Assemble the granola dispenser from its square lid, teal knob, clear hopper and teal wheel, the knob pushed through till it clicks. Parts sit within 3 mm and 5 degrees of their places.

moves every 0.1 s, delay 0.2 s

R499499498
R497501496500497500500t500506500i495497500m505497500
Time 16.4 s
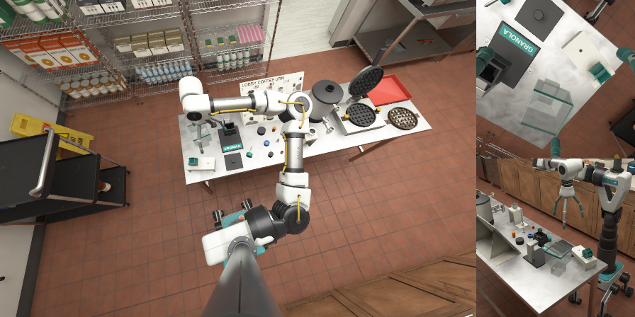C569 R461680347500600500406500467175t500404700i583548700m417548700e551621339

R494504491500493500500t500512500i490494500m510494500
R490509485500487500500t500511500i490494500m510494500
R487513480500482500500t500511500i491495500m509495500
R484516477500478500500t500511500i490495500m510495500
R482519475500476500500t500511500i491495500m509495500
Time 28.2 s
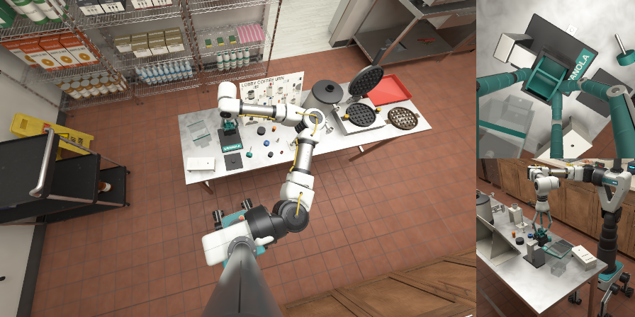C569 R486706374497600506523507403054t500440702i517512700m484512700e575645341

Rt500482498i526514501m474513501e503499499
Rt500487499i526513499m473513499
Ri526514497m474514497
Ri524513496m476513496
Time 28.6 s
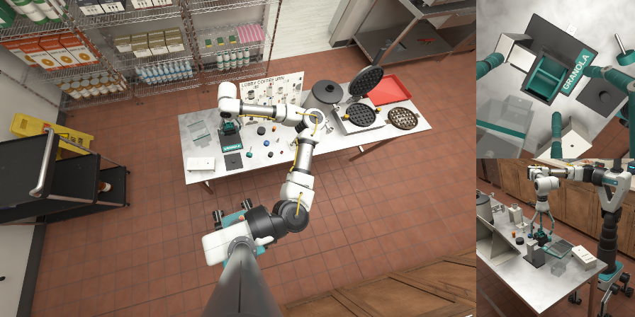C569 R487706374497600506523507403122t500414699i550530703m450530704e575645340

R499499499i517509497m483509497
hold
hold
hold
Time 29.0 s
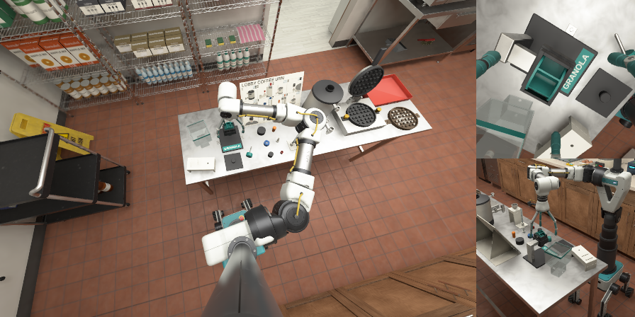C569 R487706374497600506523507403161t500412699i575544700m425543700e575644340

R499491499
R499484498
R499482498
R497485498
R490488498500499500500
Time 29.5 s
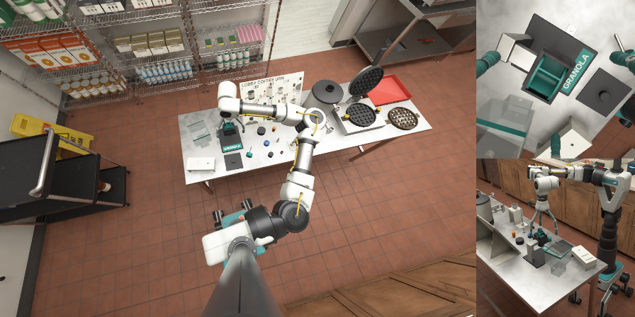C569 R487704374497600506523507403161t500412699i575544700m425543700e575643340

R479489498499497500500
R463488497499495499500
R448486497498493499500e451489509
R438487497498492498500
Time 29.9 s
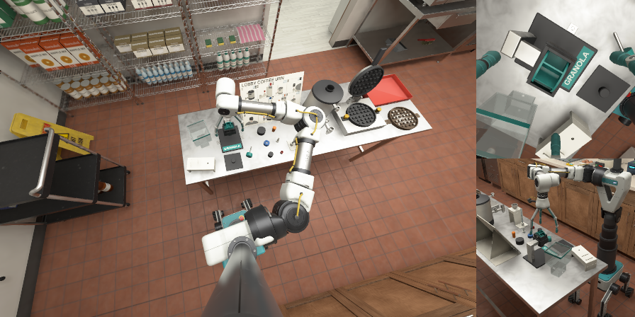C569 R483700374497600506524506403161t500412699i575544700m425543700e569642342

R433489497498492498500
R431494497498492499500
R432501498498492499500
R438510499498492499500e438503497
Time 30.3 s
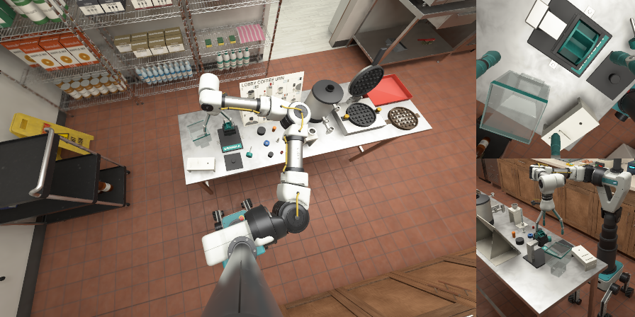C569 R465697373499600503532503405161t500412699i575544700m425544700e549638344

R447518500499493499500
R459521500499494500500
R470519500
R481513500500497501500
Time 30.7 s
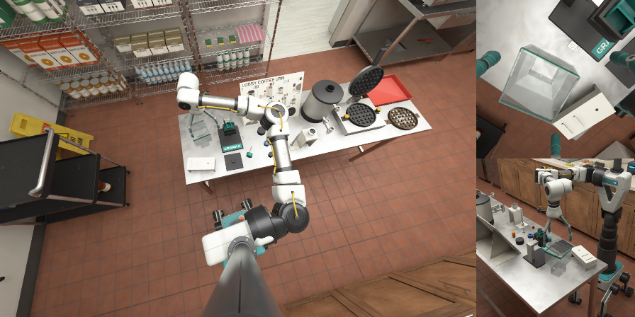C569 R446700373500600500540500408161t500412699i575544700m425543700e531640343

hold
hold
hold
hold
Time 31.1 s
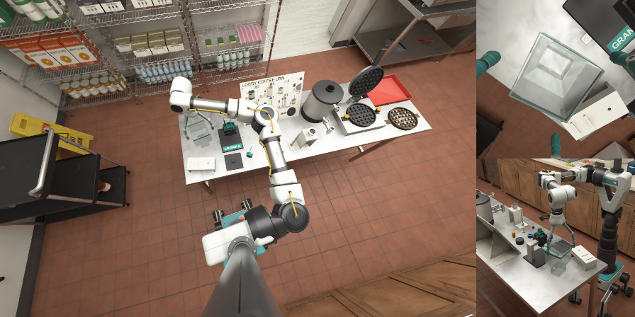C569 R440704373500600500543500410161t500412699i575544700m425543700e527642342

R500506498
R500512498
R500520498
R499524498
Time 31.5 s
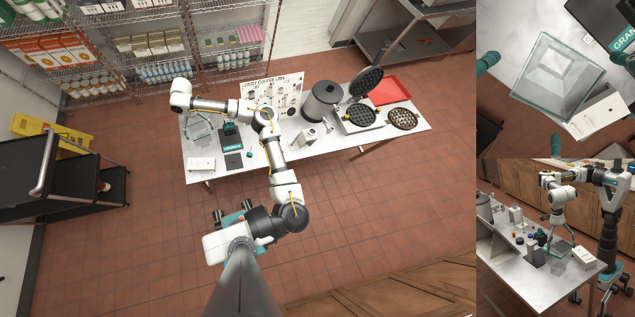C569 R440706373500600500543500410161t500412699i575544700m425543700e527643343

R499524498
R499519498
R499512498
hold
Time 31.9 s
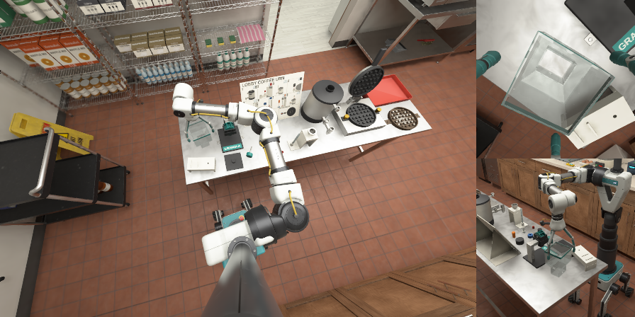C569 R440713373500600500543500410161t500412699i575544700m425543700e527647343

hold
hold
R500499499
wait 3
Rt500506500i496497500m504498500
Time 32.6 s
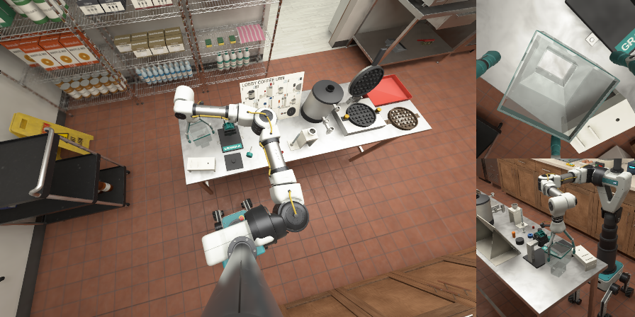C569 R440715373500600500543500410161t500412699i575544700m425543700e527648343

Rt500512500i491494500m509495500
Rt500512500i490494500m510494500
Rt500512500i490495500m509494500
Rt500513500i490495500m510494500
Rt500513500i490494500m510495500
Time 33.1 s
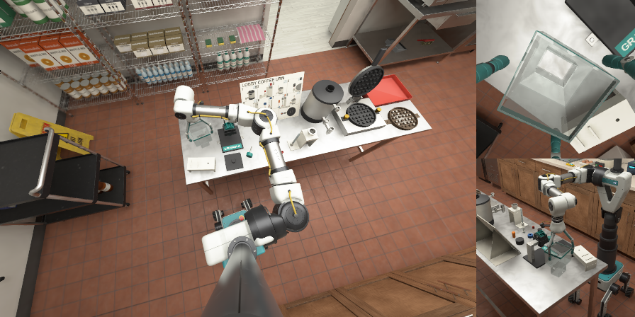C569 R440715373500600500543500410133t500427699i563537700m436537700e528648343

Rt500505500i499499500m500501500
Rt500504501i492496501m508496501
Rt500513500i478488500m522488500
Rt500525499i463480498m537479498
Rt500526498i461479497m539479497
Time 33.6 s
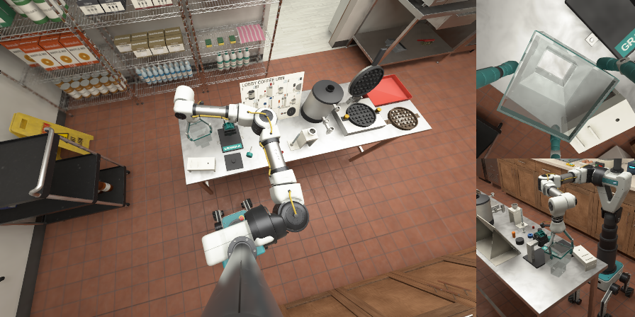C569 R440715373500600500543500410118t500439700i559533700m440534700e528648343

hold
Ri461480497m539480497
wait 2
R499493498500501500500
R500487498500502500500
R500477499501508500500
R502469499501514500500e501482498
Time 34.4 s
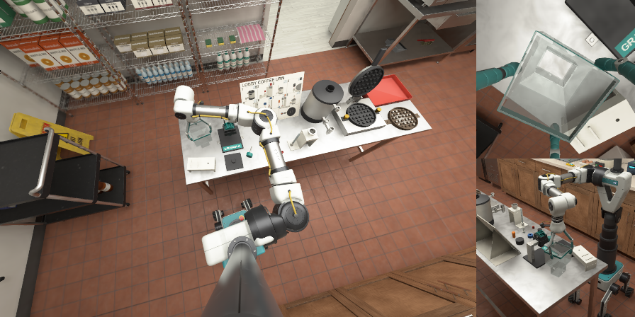C569 R440715373500600500543500410114t500442699i558532700m441532700e527647343

R504462499501520500500t500523498i461481497m540481497
R506459498501523501500
R507457498500525501500
R508457497500525501500
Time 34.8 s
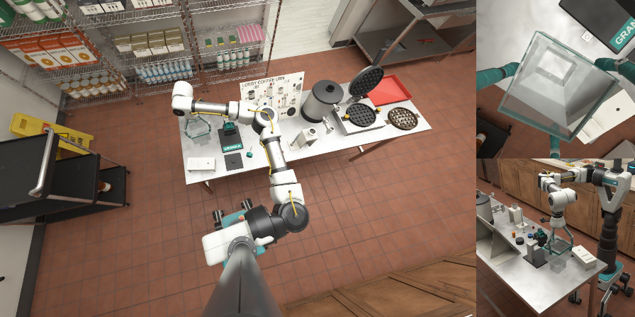C569 R441706373500600501529501404114t500443699i558532700m441533700e528641343

R508457496500525501500
R508457495500525501500i460482497e508476496
R509457495501525501500
R511457495500525501500
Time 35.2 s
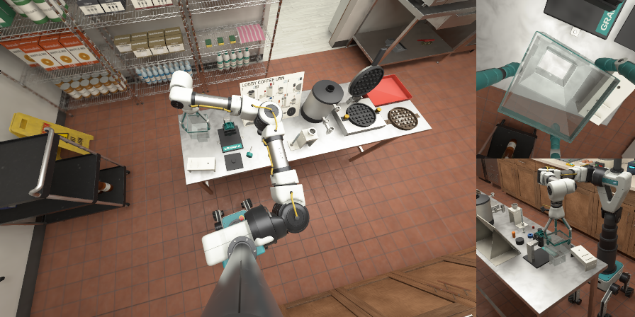C569 R443693373498600501502501400114t500443699i558532700m442533700e531635342

R513459495500525501500
R516460495500526501500
R519461496500526501500m541481497
R522463496500526501500
